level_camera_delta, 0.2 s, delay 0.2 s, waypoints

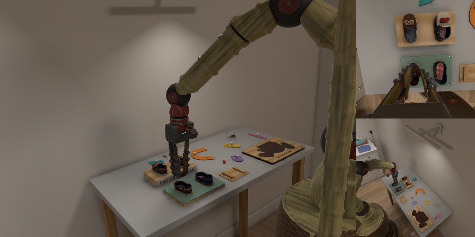R -22 469 904, -4 100 3, 82 1 58, 28. Base. Camera 559, -2 29 96, 100 7 0

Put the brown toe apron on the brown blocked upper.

R495522491496499495498 B500500500
